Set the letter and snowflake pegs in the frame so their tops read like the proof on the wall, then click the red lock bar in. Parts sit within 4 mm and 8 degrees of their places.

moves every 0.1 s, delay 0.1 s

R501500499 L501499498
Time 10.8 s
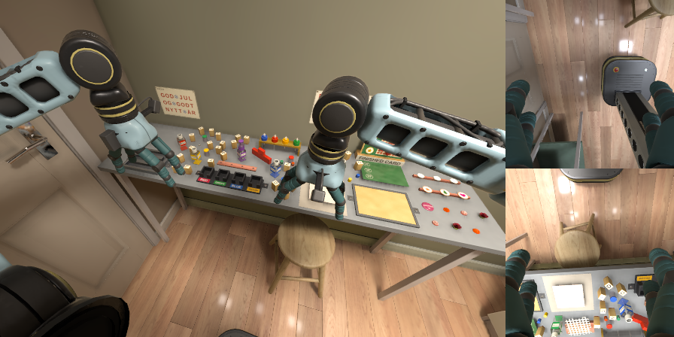C546 R531588313500600500405500530112t519434631i519566631m481566631r481434631e595545272 L442577325500600500596500471112t519566631i519434631m481434631r481566631e385544279 E518545

L502499496
L505499492
L512499480
R501499498 L521499464e500503501
L528500451e501502502
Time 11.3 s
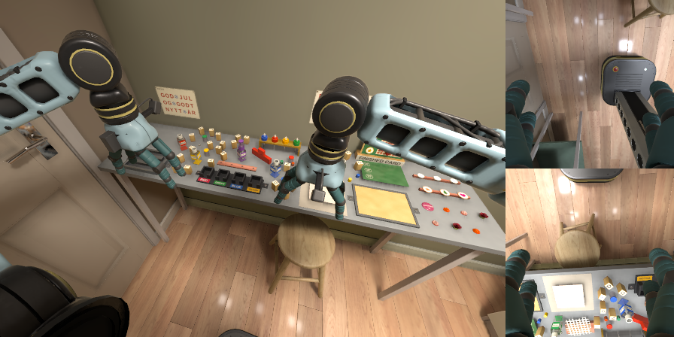C546 R531588313500600500405500530112t519434631i519566631m481566631r481434631e595545272 L444577323500600500596500471112t519566631i519434631m481434631r481566631e385544279 E518545

L532500444e502499504
L529500450e503493504
L522500463
L513500477
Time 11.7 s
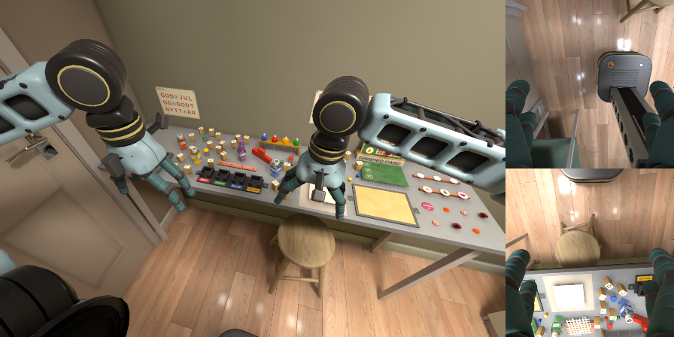C546 R531588313500600500405500530112t519434631i519566631m481566631r481434631e595545272 L453577308499600501596501471112t519566631i519434631m481434631r481566631e385544280 E518545

hold
hold
hold
hold
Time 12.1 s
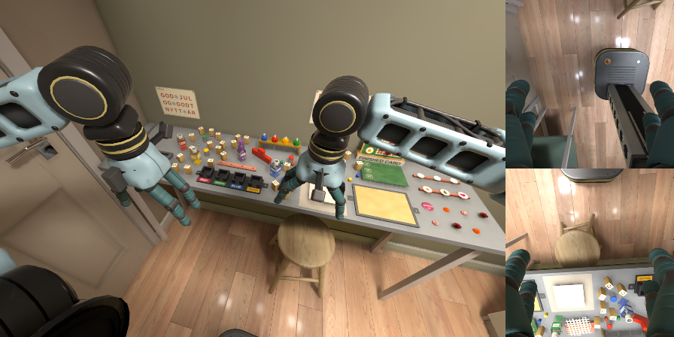C546 R531588313500600500405500530112t519434631i519566631m481566631r481434631e595545272 L456577303500600500596500471112t519566631i519434631m481434631r481566631e386542280 E518545

hold
hold
L502499498
L502498497
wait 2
